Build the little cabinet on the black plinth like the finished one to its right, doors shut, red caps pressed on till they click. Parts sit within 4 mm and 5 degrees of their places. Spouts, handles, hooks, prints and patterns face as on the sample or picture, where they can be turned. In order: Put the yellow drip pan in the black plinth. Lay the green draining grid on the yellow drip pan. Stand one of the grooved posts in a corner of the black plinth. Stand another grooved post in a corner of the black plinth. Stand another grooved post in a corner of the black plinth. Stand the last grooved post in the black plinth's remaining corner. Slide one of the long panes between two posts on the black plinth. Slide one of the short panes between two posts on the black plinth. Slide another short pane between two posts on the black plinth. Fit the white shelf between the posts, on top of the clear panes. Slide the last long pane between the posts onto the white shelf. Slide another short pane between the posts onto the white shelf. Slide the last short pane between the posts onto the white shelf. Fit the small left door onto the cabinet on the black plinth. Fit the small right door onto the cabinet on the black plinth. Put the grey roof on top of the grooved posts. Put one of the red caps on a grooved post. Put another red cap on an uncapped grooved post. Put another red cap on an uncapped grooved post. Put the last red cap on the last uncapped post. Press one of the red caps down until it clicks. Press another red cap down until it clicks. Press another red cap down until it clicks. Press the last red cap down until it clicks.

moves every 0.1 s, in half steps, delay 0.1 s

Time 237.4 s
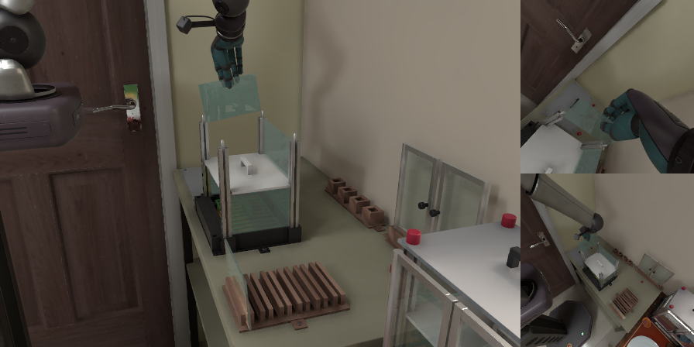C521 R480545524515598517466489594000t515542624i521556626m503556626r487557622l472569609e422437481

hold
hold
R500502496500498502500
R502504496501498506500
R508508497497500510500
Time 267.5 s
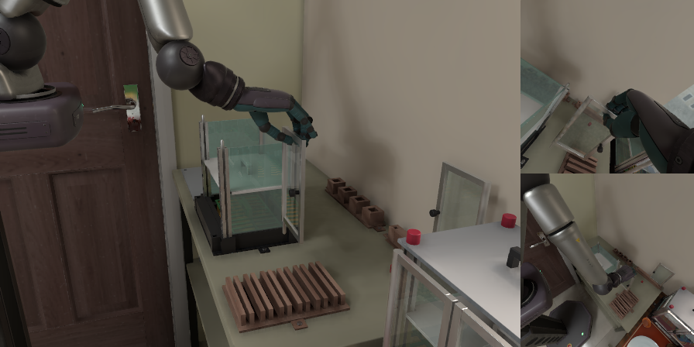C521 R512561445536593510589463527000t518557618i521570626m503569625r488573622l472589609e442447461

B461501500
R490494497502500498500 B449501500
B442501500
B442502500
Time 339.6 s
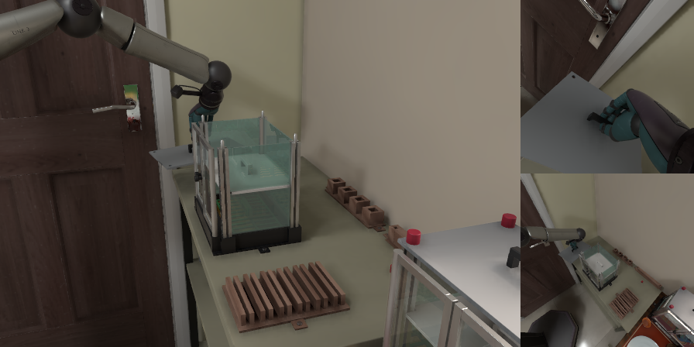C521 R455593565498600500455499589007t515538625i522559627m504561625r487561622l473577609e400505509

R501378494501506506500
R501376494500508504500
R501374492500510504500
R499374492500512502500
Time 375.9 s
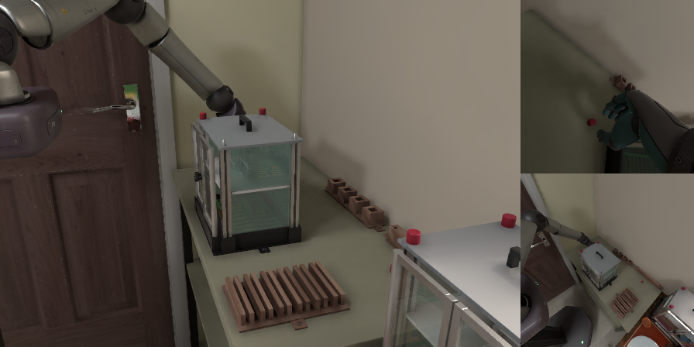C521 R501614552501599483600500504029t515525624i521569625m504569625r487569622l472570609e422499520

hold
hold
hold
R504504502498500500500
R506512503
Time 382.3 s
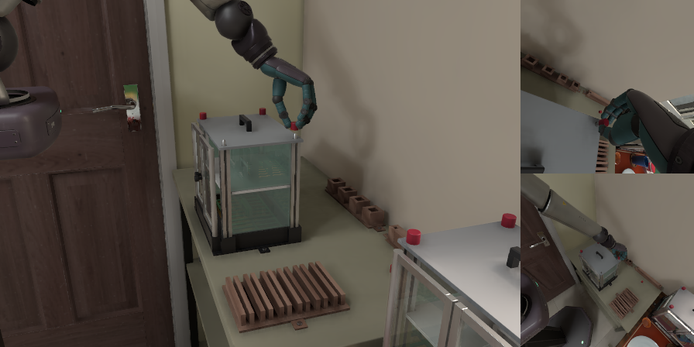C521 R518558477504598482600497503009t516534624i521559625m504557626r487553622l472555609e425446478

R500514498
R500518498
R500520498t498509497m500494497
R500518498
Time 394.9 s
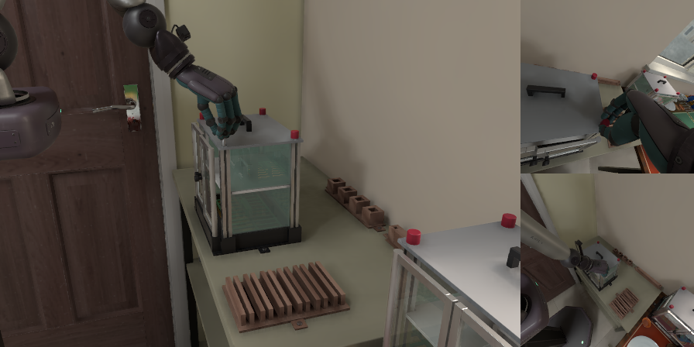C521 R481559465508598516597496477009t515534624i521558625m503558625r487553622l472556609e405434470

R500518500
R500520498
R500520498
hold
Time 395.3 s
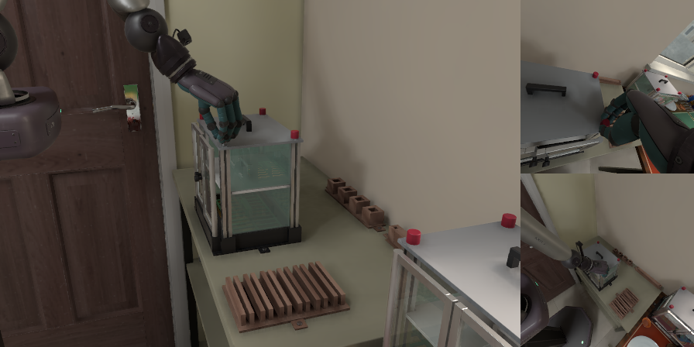C521 R481561466507598516597496477009t515534624i521558625m503558625r487553622l472556609e408435472

hold
R498502498
Rt500511497i500493498m501495498
Rt500513496i500492497
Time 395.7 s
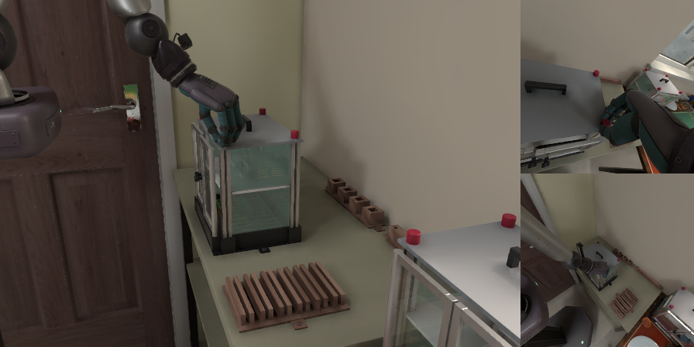C521 R481563466508598516597496477009t515534624i521558625m503558625r487553622l472556609e410436473

Rt500515496m501494498
Rt500507498i499496499m500497499
Rt501500500i499501500m499500500
Rt501497500i500503500m500502500r500502500l500502500
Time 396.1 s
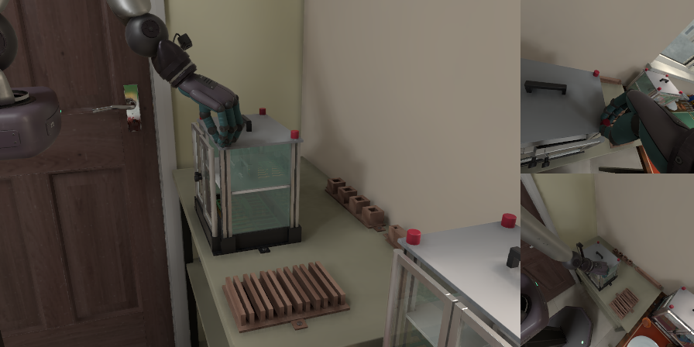C521 R481563466508598516597496477009t514534624i521558625m504559625r487553622l472556609e410437474

Rt500496500i500504500m500504500r500505500l500505500
Rt500493500i500508500m500508500r500514500l500512500
Ri500507500m500509500r500511500l500509500
Rt501497500m501505500r500509500l500508500
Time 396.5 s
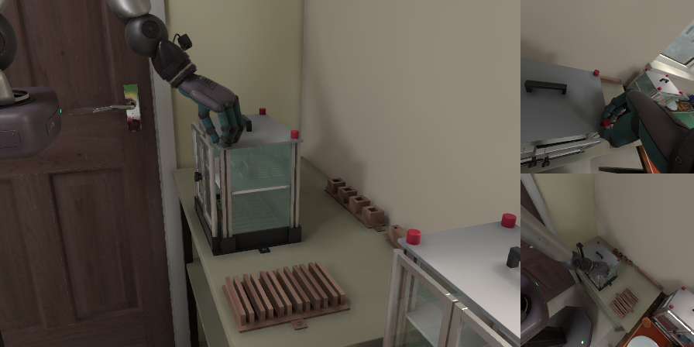C521 R481563466508598516597496477019t514530624i521563625m503563625r487559622l472562609e410437474

Ri500501500m501501500
hold
Rm500499500
R498492496
R498484496498500500500
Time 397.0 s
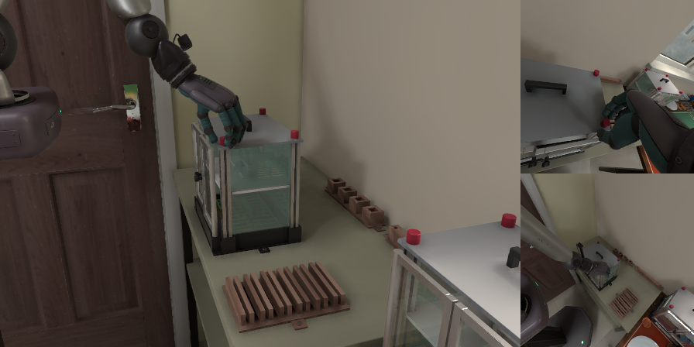C521 R481563466508598516597496477026t515526624i521567625m504568625r487568622l472569609e410437474

R496474496494500499500
R492466497485500493500
R490464497479502486500
R486466497472502483500
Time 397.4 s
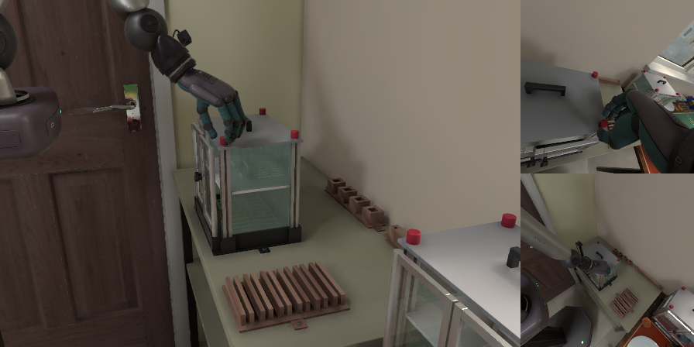C521 R481560465508599513597495477026t515526624i521567625m504567625r487568622l472569609e406435474

R488468497472504481500
R490474497476502484500
R494482499485502489500
R498490498
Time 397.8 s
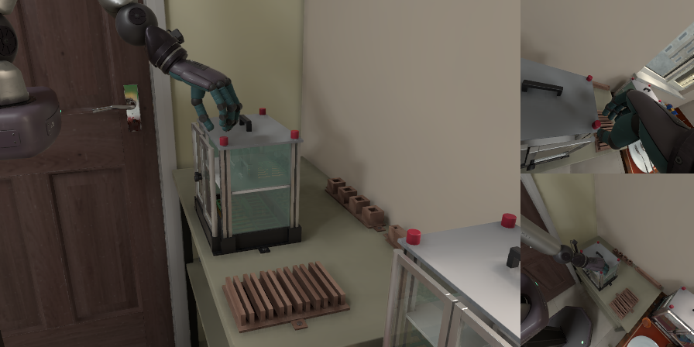C521 R480555465517598499596483477026t515526624i521567625m504567625r487568622l472569609e393440489

hold
hold
hold
hold
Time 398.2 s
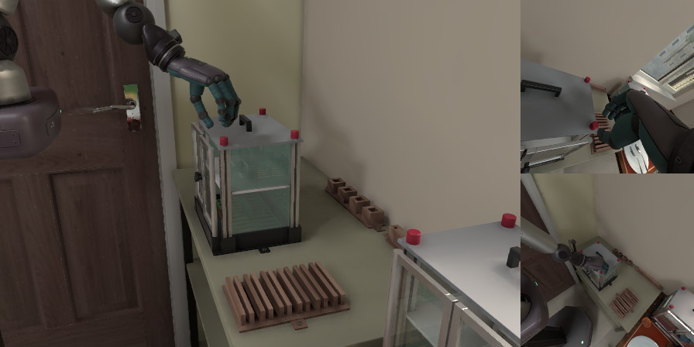C521 R480554465520598496595480477026t515526624i521567625m504567625r487568622l472569609e390442493

Rt504502500i500504501m500501500
Rt527513498i501524501m500513504r500505501l500501500
Rt546533486i503548492m499540503r498526502l497509500
Rt545550469i504558480m500567489r497554493l493526495
Rt519557458i504548473m500561479r496563478l490541485
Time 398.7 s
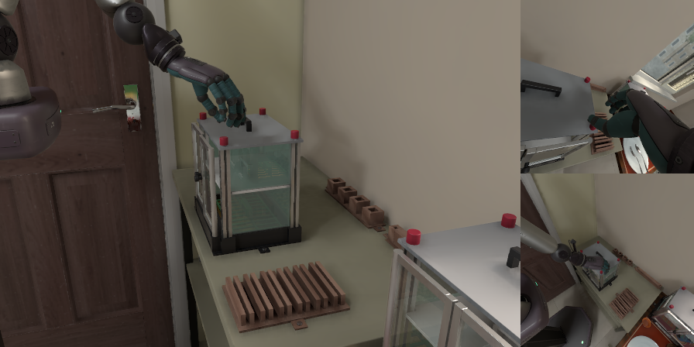C521 R480554465520598496595480477038t555548617i523605623m504597630r486587625l470576609e390442493

Rt494546463i502525481m501541476l492537481
Rt489525479i501511490m501518485l496522485
Rt493508494i499500501m500506495l499508493
Rt498494506i494478518m499481513r500493506l500501500
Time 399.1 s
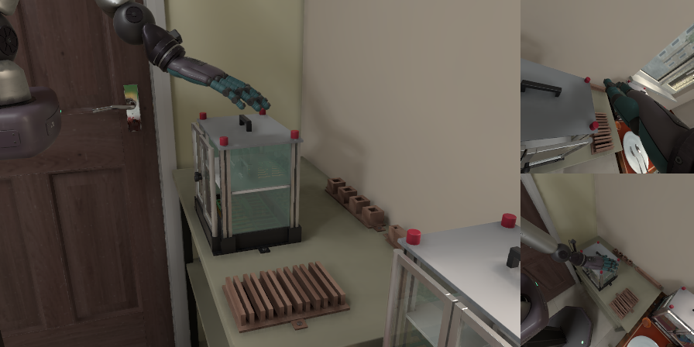C521 R480554465520598496595480477031t560601575i526642599m504651605r483640602l461618590e390442493

Rt494479513i491445529m499432520r502454519l501483510
Rt483466512i492421521m501402487r506413500l509441510
Rt471457501i498432505m503423457r507416461l515425480
Rt472464493i501461497m501465453r504453447l513447459
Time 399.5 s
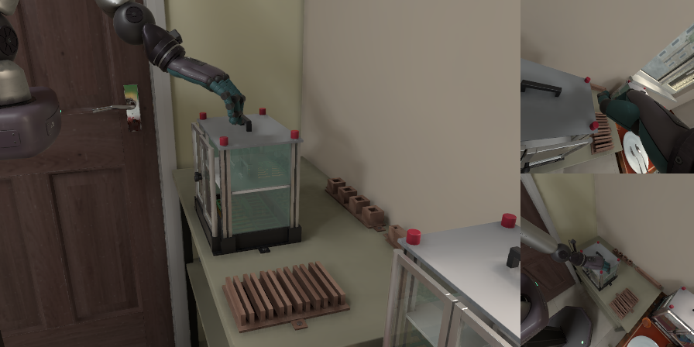C521 R480554465520598496595480477000t546575589i516573629m505561611r488567614l467574603e390442493

Rt482478493i501489497m501492476r502488465l509482466
Rt490490496i499500500l503498487
Rt493495497i499502500r500500497l501500495
R500502496t495498497i500502500m500500499l500500496
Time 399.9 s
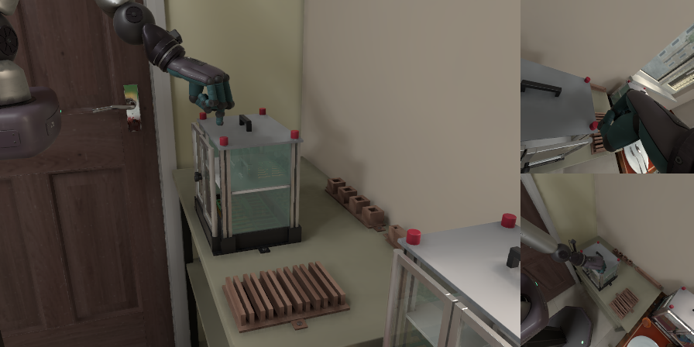C521 R480554465520598496595480477000t525545584i517548625m506543575r490540567l478539563e390442493

R498510496500500498500t499499499i500500499
R497520494t498499498i500502501
R497530494
R498534496
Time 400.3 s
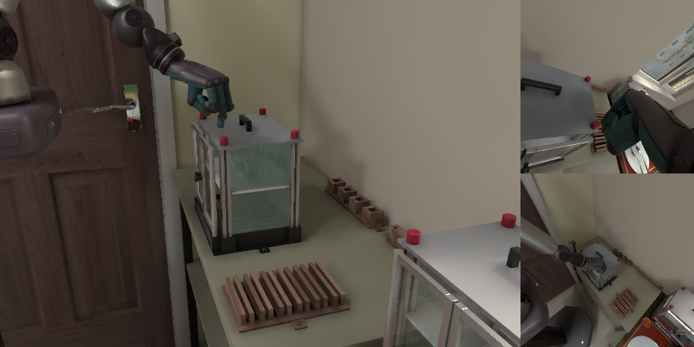C521 R479556464520598495595479477000t522544581i517548624m506544574r490540566l478539560e391443494

R500534496
R500534496
R500534496i500499500
R498532498i500499500
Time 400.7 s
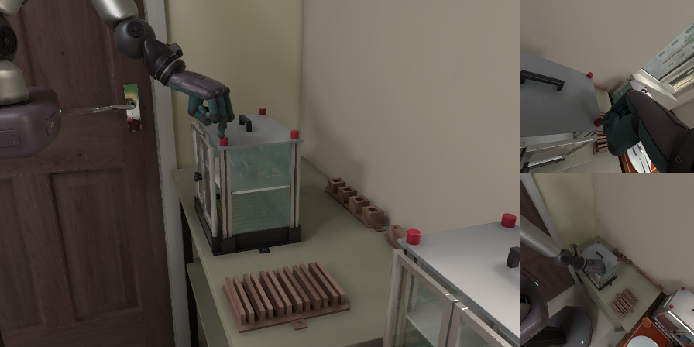C521 R480560464521598496595478477000t521544581i518546624m506544574r490540566l478539560e396447498

R496532496498500502500
R496518498i499504501
R496496498
R502476500
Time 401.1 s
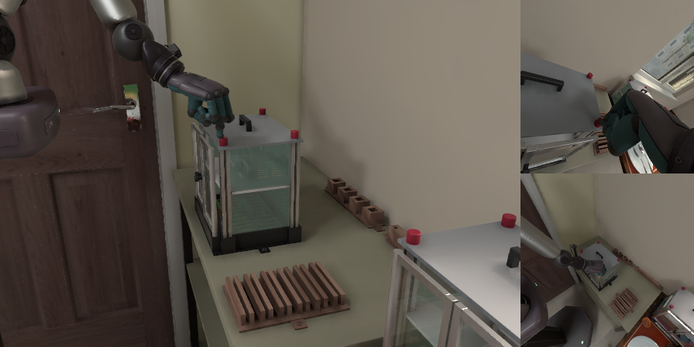C521 R480561464522597496595478477000t521543581i518545624m506544574r490540566l478539560e397447499

R510456499i499502501
R529448505
R553460513i500502501
R585478524
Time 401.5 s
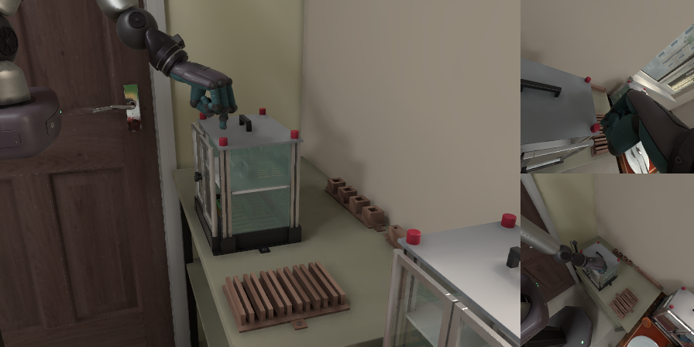C521 R482555465521598495595479477000t521544581i517547624m506544574r490540566l478539560e393444495

R610492532
R622496537
R626498536
R616500533
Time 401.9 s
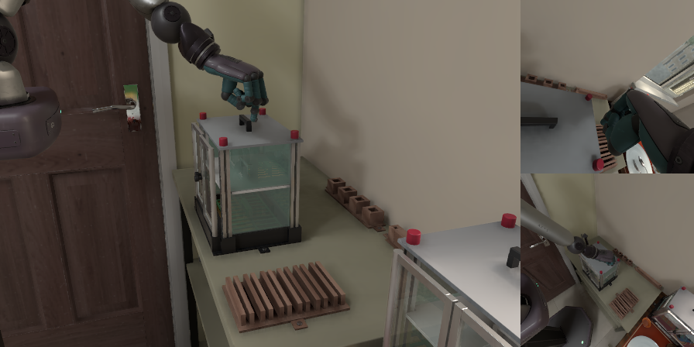C521 R499553470520598495595479477000t521544581i518548625m506544574r490540566l478539560e400446495

R599506527
R572514519
R545522512
R520522504
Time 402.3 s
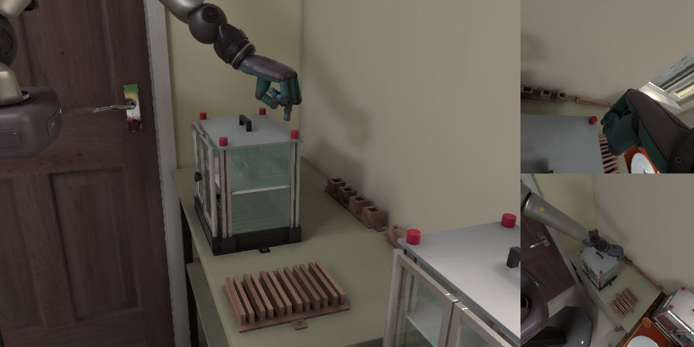C521 R514555475520598495595479477000t521544581i518548625m506544574r490540566l478539560e412451496

hold
R502506498
hold
hold
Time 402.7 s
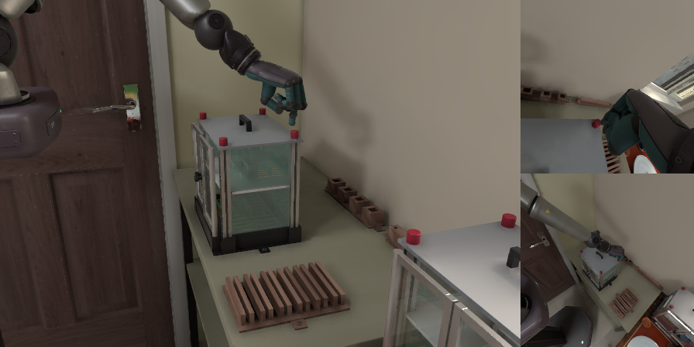C521 R516557476521598495595479477000t521544581i518548625m506544574r490540566l478539560e415453498

hold
R498506498
R496514498
R496522496
R498528496
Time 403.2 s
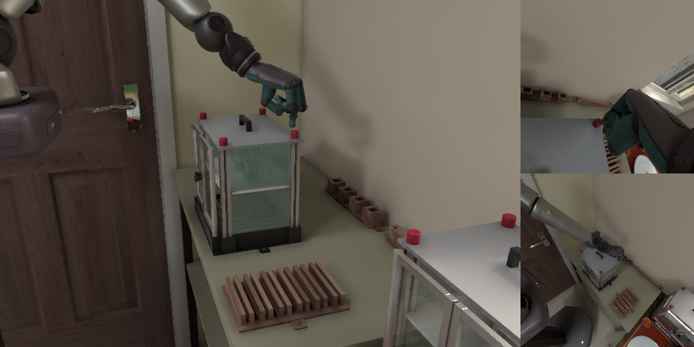C521 R516559476521598495595479477000t521544581i518548625m506544574r490540566l478539560e415454498

R498530496
R498532498500500502500
R496532498i499501500
R496528498
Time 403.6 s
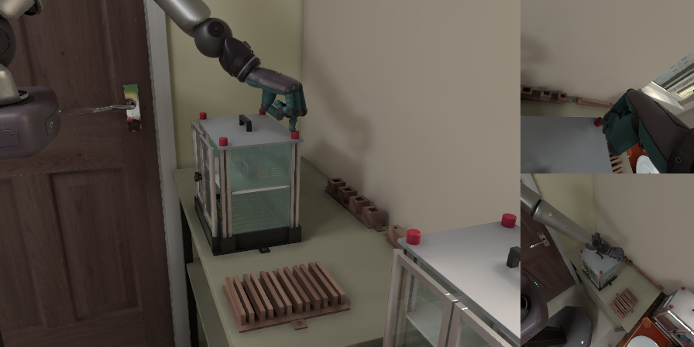C521 R516560475522597496595478477000t521544581i518546624m506544574r490540566l478539560e417456499

R496506498
R496482500i500499500
R493464509498498504500i500500501
R490450523500494502500
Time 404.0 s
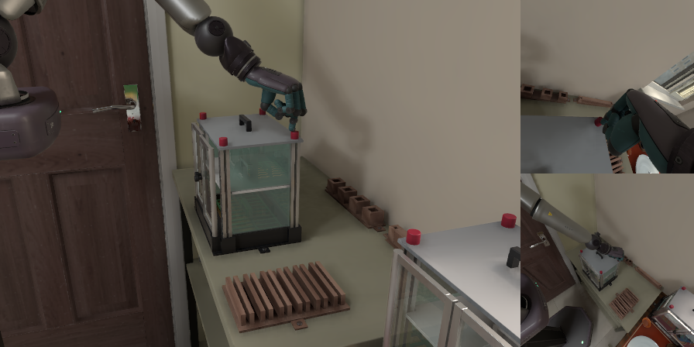C521 R516560476520598495595479477000t521544581i517548624m506544574r490540566l478539560e417455499

R479454554500488500500i500501500
R472472581500484500500
R464488612500478500500
R460496630500476500500i500502501
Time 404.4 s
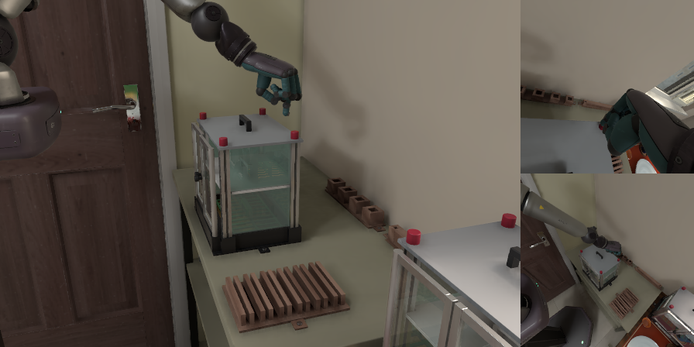C521 R513554485520598496596479483000t521544581i518546624m506544574r490540566l478539560e410451498

R457498639500474500500i500502501
R457498641500474500500
R457498641502474500500
R459500637502474500500
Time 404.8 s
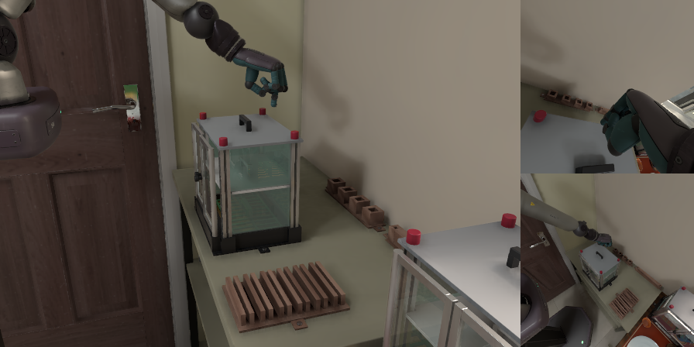C521 R507553507521598499598479497000t521544581i518548624m506544574r490540566l478539560e401453503

R461504622502476500500
R467508602500480500500
R476516569500486500500
R486524540
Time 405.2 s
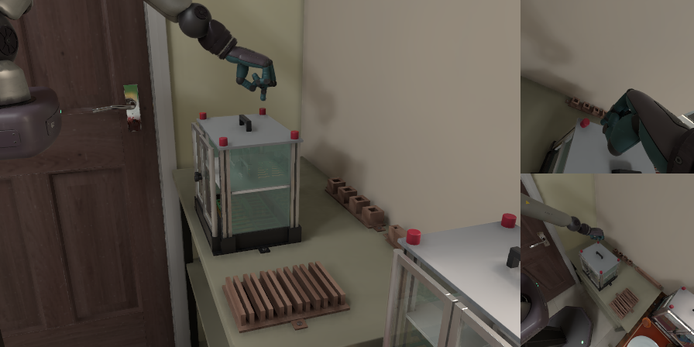C521 R501554526521598502597479509000t521544581i518548625m506544574r490540566l478539560e395455507

R491520515
R496512504
hold
hold
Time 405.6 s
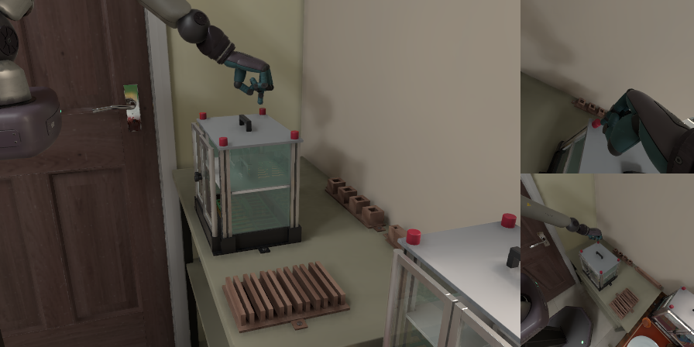C521 R500557530520598502597479511000t521544581i518548625m506544574r490540566l478539560e394458510

hold
R500506496
R500512496
R500520496
R498526498
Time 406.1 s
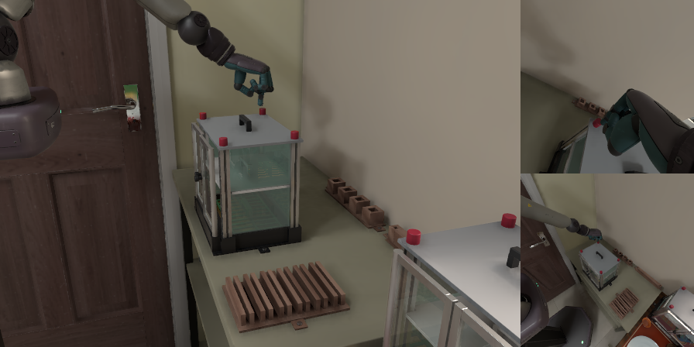C521 R500559530520598502597479511000t521544581i518548625m506544574r490540566l478539560e394459510

R498530498
R498532498
R496532496i499501500
R496528496i499502501
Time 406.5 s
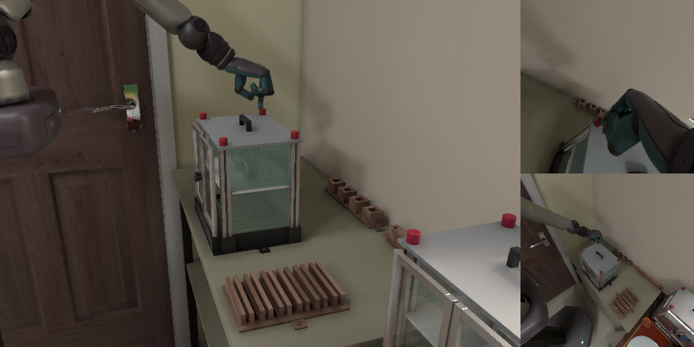C521 R500560530522598503597478511000t521544581i518546624m506544574r490540566l478539560e395460512

R495508494i499503501
R495486494
R491466493498500502500
R481450490
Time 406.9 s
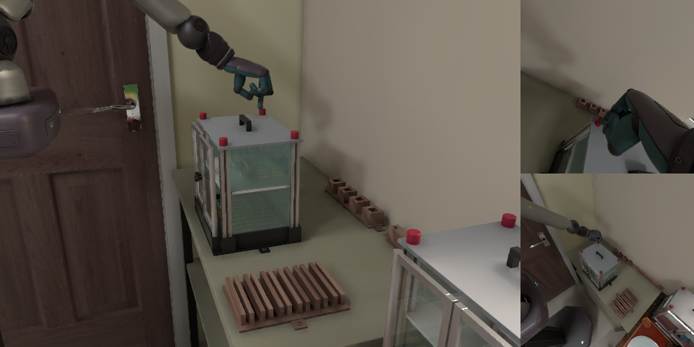C521 R500560530521598502597479511000t521544581i517548625m506544574r490540566l478539560e395460511

R454452482
R425468475i500499500
R396486468
R382496463
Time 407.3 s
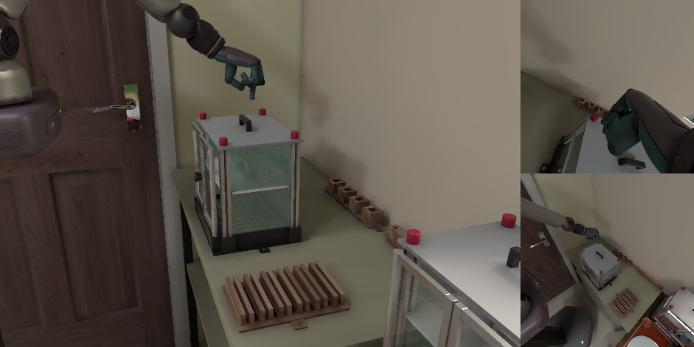C521 R492554527521598503597479511000t521544581i517548625m506544574r490540566l478539560e389455508

R374498460
R373500458
R388504462
R409510469
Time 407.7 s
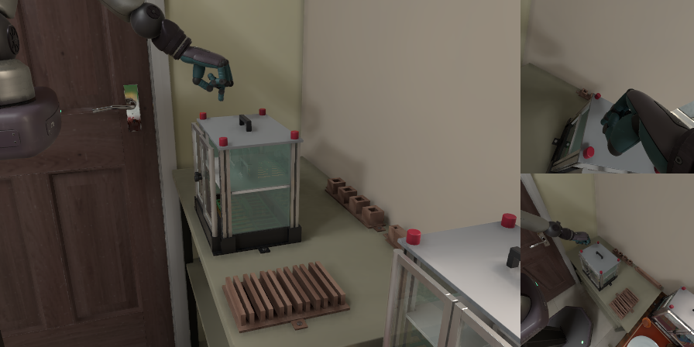C521 R473553522521598503597479511000t521544581i517548625m506544574r490540566l478539560e371452505

R440520480
R465526487
hold
R494512497
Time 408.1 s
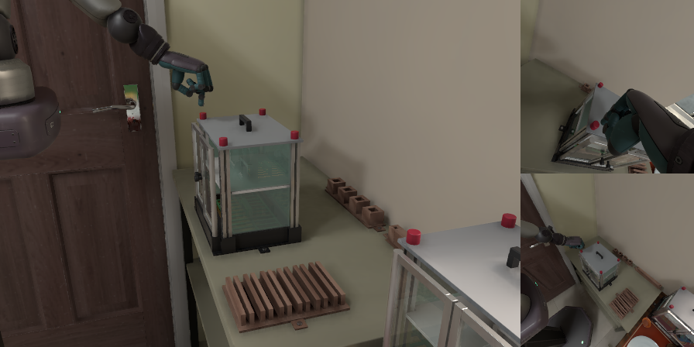C521 R463556518521598503597479511000t521544581i517548625m506544574r490540566l478539560e360454503

hold
hold
hold
R500506498
R500514500500500502500
